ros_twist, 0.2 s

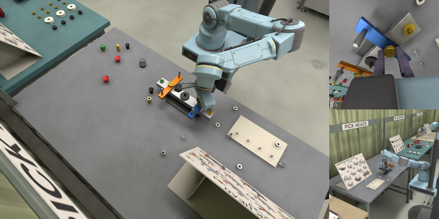R 514 211 90, 0 -1 -100, 59 80 -1, 24. Base. Camera 950 380 775, -40 -31 -86, -63 77 1

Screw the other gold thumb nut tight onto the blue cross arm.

twist: {linear: {x: -0.004, y: -0.004, z: 0.000}, angular: {x: 0.00, y: 0.00, z: 0.00}}
gripper: {position: 0.036}
cmd_vel: {linear: {x: 0.000, y: 0.000}, angular: {z: 0.00}}
